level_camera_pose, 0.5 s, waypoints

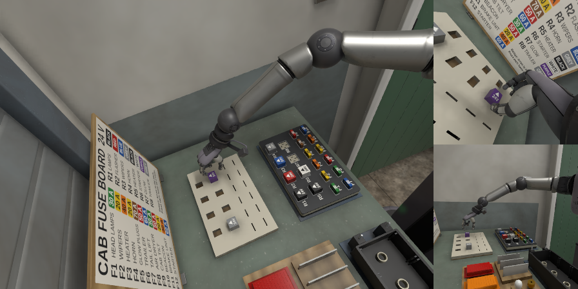R -143 662 433, 1 100 1, -94 1 -35, 24, tips 13 14 104, 13 64 105, 5 36 62, -9 34 55. Base. Camera 737, -15 77 63, 98 19 0
R464665358501600501406501465024t500500500i500500500m500500500r500500500 B500500500

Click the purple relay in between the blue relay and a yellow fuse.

R461667358500600500406500465023
